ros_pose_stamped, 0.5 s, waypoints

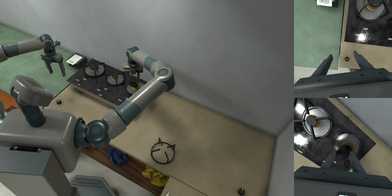R 656 -333 1019, -1 1 -100, 9 -100 -1, 52. L 660 199 1053, 0 0 -100, -18 -98 0, 87. Base. Camera -449 -463 2116, 66 2 -75, 7 -100 4
right_pose: {position: {x: 0.6565, y: -0.3327, z: 1.0188}, orientation: {x: -0.999, y: -0.044, z: 0.005, w: 0.003}}
right_gripper: {position: 0.0525}
left_pose: {position: {x: 0.6604, y: 0.1986, z: 1.0534}, orientation: {x: -0.996, y: 0.088, z: -0.001, w: 0.000}}
left_gripper: {position: 0.0874}
base: {forward: 0.0000, left: 0.0000, turn_left: 0.000}

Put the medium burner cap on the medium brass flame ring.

right_pose: {position: {x: 0.6734, y: -0.3506, z: 1.0146}, orientation: {x: -0.999, y: -0.044, z: 0.001, w: -0.001}}
right_gripper: {position: 0.0426}
left_pose: {position: {x: 0.6603, y: 0.1986, z: 1.0537}, orientation: {x: -0.996, y: 0.088, z: -0.001, w: -0.001}}
base: {forward: 0.0000, left: 0.0001, turn_left: 0.000}
